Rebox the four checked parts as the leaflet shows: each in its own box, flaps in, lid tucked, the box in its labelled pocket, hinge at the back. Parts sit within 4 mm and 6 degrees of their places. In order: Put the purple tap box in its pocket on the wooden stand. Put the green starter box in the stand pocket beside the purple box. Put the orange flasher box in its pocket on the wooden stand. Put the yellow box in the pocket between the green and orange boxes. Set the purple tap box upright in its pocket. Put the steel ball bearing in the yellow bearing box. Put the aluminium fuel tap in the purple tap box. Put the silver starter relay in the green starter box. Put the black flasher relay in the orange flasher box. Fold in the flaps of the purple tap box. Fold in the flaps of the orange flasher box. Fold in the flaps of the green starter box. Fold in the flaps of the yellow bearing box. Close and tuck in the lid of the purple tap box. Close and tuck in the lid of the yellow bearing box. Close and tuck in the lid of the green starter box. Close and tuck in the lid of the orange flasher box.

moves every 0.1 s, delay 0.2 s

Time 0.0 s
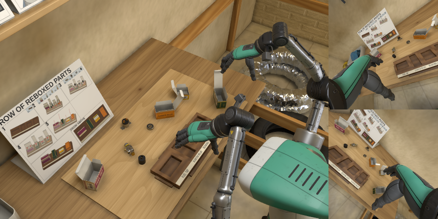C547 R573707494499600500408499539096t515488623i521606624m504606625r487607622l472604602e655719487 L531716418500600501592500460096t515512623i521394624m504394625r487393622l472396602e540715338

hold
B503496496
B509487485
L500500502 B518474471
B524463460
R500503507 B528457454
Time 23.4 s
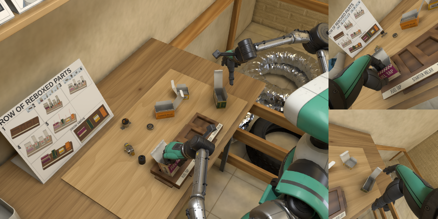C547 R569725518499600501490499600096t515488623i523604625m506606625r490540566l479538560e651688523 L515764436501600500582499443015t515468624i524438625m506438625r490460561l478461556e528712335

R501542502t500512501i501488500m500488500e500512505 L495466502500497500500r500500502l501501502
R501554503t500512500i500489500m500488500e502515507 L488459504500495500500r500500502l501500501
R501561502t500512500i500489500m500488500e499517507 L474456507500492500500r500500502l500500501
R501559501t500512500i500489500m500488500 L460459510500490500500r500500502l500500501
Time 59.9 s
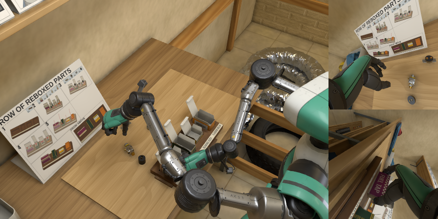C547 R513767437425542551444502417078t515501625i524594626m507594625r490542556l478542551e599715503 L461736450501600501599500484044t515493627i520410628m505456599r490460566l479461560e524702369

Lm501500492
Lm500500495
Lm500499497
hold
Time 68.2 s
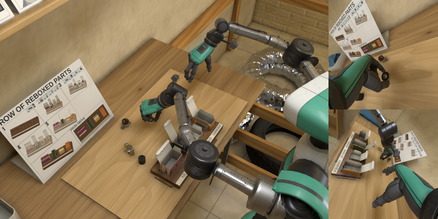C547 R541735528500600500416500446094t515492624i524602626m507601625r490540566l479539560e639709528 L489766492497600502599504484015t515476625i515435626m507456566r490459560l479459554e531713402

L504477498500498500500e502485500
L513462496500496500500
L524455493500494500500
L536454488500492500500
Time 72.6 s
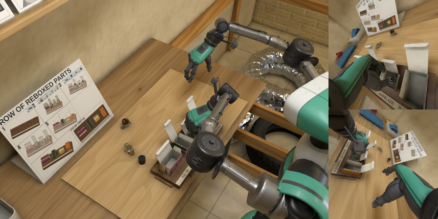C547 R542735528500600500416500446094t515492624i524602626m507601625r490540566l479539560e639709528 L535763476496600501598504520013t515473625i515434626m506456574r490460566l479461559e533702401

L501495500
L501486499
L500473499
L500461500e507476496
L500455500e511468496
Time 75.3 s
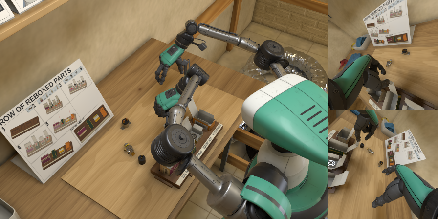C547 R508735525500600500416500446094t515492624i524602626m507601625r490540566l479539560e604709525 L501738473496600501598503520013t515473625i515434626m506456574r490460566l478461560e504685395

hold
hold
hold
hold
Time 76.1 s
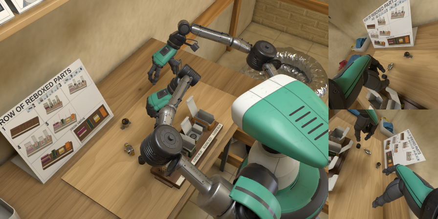C547 R504735524500600500416500446094t515492624i524602626m507601625r490540566l479539560e601709524 L497738472496600501598504520013t515473625i515434626m506456574r490460566l478461560e501685394

Ri499500500m500498500
Rt500498499i497501499m499478496
Rt500497499i494503499m498457481
Rt500496499i493504498m499451460
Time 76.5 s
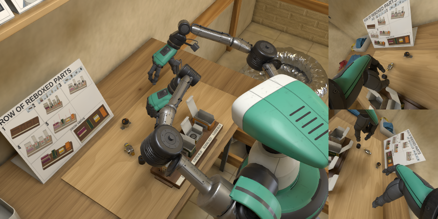C547 R504735525500600500416500446093t515492624i523602626m507599625r490540566l479539560e601709524 L497738472496600501598504520013t515473625i515434626m506456574r490460566l478461560e501685394

Rt500497499i495505498m501468457
Rm501487470
hold
hold
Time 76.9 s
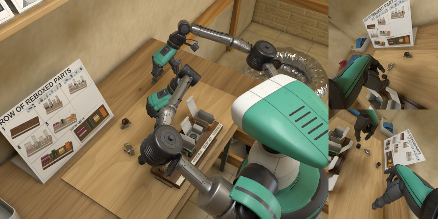C547 R504735524500600500416500446071t515489623i516604624m506545582r490540566l479539560e601709524 L497738472496600501598504520013t515473625i515434626m506456574r490460566l478461560e501685394

hold
hold
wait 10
R496508493499500499500t500510501i500496501 L499499498500508500500t500504500i500496500
R489516484497500498500t500515502i500490502 L496499495500516500500t500509500i500491500
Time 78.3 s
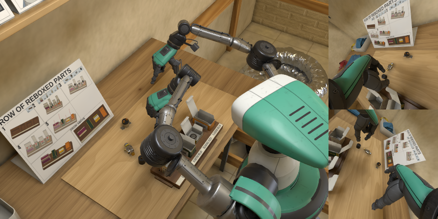C547 R504735524500600500416500446071t515488623i516605624m506543574r490540566l479539560e601709524 L497738472496600501598504520013t515473625i515434626m506456574r490460566l478461560e501685394

R479522469496500497500t500516501i500488501 L490498488500527500500
R470521457495500497500t500513500i500487500 L485498482500534499500
R465521448495499497500t500511500i500489500e468504489 L482498476500539499500e478508438
R463518445495499497500t500513500i500488500e464503485 L480498473500540500500e481513434
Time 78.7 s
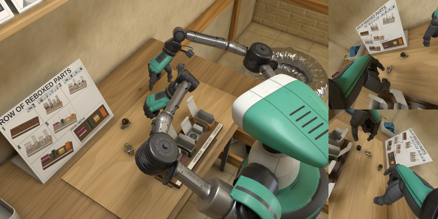C547 R497743514503600495416500446046t515506624i516591626m506543574r490540566l479539560e594712523 L494737469497600501599503487025t515481625i515425626m506456574r490460566l478461560e495686382

R462517445495500498500t500513500i500488500e462503481 L478497472500541500500e486519432
R462518444495500498500t500510500i500489500e461506478 L477497471500541500500e490525435
R463520445495500497500t500508500i500488500e460508474 L476498469499540499500e495528439
R464521446495500497500t500501499i500496499m500500499r500500499e460510470 L475499468499540499500e500528447
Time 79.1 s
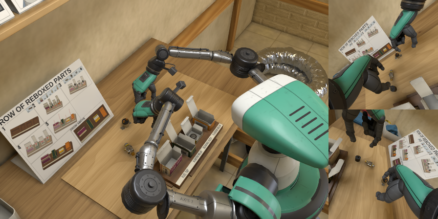C547 R482750492508599488416500445024t515521625i516576626m506543574r490540566l479539560e579713515 L486736458498600503577503436026t515482625i515425626m506456574r490460566l478461560e489693356

R466523450495500497500t500499500i499498500m501500500r499500500e464512468 L473498468499541499500
R470525456495500498500t500499500i499499500r499500500e467514468 L473498466499541500500
R479526470496500498500t500504499i500494499m500500499r500500499l500500499e476514474 L472499465499541500500
R488521484497500499500t500501500i500498500m499500500r501500500l500501500 L471498464500540500500
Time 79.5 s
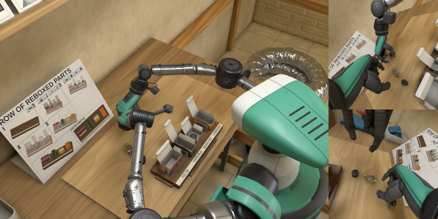C547 R468759472513597481417500445020t515522624i515571626m507543574r490540566l479539560e564718503 L475736445500600502532502405026t515482625i515425626m506456574r490460566l478461560e490704338

R496512495t500501500i500499500l501500500 L470499463500538500500
Rt500504499i500496499m500500499r500500499l500500499 L471500463499534500500
R500499500t500499500i500499500m500500501r500500501l500499500 L474502467499522500500
Rt500503500i500496500m500501500r499500500l500500499 L480504474499510500500
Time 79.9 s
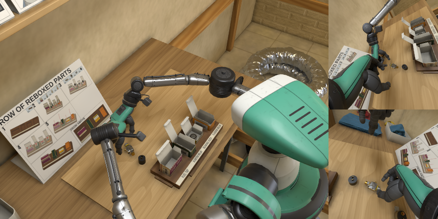C547 R465765467514597478417500445015t515525624i515567625m506543573r490540565l479539559e560721498 L463735431500600502481502402026t515482625i515425626m506456574r490460566l478461560e490710333

Rt500499501i500502501m500501501r500500501l500500501 L489504485
Rt500502500i500498500
Rt500499500i500502500m500500501
hold
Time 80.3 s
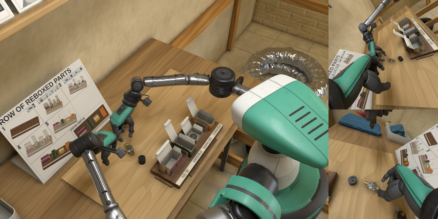C547 R465765467514597478417499445014t515526624i515566625m506544574r490540566l478539559e560721498 L458736423500600502473502404026t515482625i515425626m506456574r490460566l478461560e491711332

hold
R500508500
R499516500
R499524500
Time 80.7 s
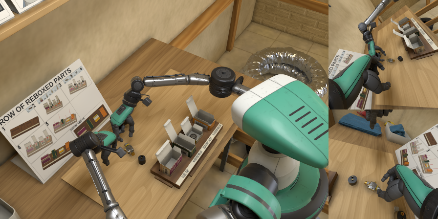C547 R465766468514597478417499445015t515525624i516567625m506544574r490540566l478539560e560722498 L458736424500600501473501404026t515482625i515425626m506456574r490460566l478461560e491711332

R499524500
R500521500500501500500
R500515500t500502500i500498500
R500508500t500504500i500496500
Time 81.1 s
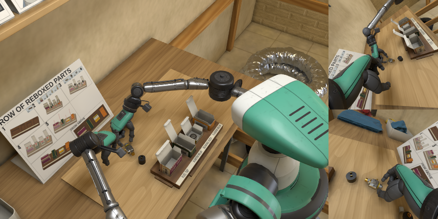C547 R464775467514597478416500445015t515525624i516567625m506544575r490540566l478539560e560726497 L458737424500600501473501404026t515482625i515425626m506456574r490460566l478461560e491711332

Ri500496500
Rt500504500i500495500
Ri500495500
Rt500503500i500495500
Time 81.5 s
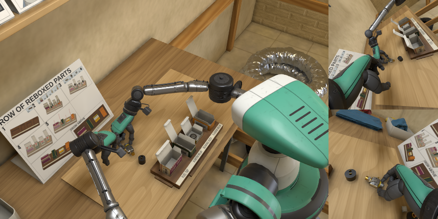C547 R464777468514597478416500446009t515529624i516563625m506544574r490540566l478539560e560728497 L458736424500600501473501404026t515482625i515425626m506456574r490460566l478461560e491711332

Rt499503500i500495500
Rt500501500i500497499
R501499500501500501500t500503499i501495498m500500498r500500498l501500498
R502494499505500504500m500500497r500500497
R503488497511500508500t501506499i501495499m500500497l501500497e510482515
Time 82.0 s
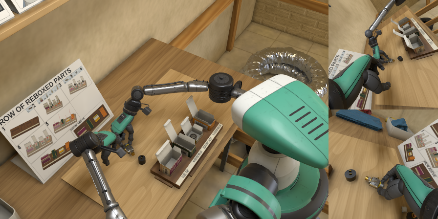C547 R464777467514597478416499446006t515530624i516560626m506544574r490540566l478539560e560727497 L458737424500600501473501404026t515482625i515425626m506456574r490460566l478461560e491711332

R504481494517500511500m500500497r500500497
R506478491521500514500m500500497l500501498
R509479487523500515500t500505499m500500497r500501498 L500500499
R510481486523500516500
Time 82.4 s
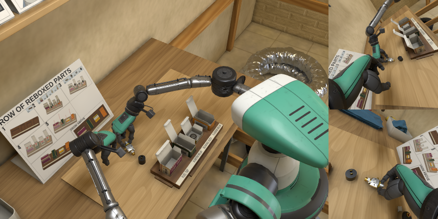C547 R465772467502600495416499446006t515531624i516560626m506544571r490540562l479539556e565718503 L458736424500600501473501404026t515482625i515425626m506456574r490460566l478461560e491711332

R510482486520500514500e508461500
R509481487517500511500
R507482490513500508500
R505483493509500506500
